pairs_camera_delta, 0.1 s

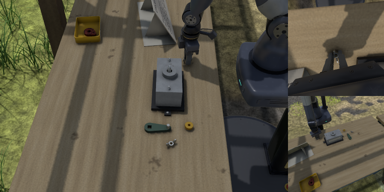R 178 -149 1389, 0 66 75, 16 74 -65, 17. Base. Camera 958, -1 -66 -75

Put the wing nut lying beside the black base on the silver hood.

position x=+0 y=-3 z=-4 grip=-17 | base forward=+0 left=+0 turn_left=+0.0
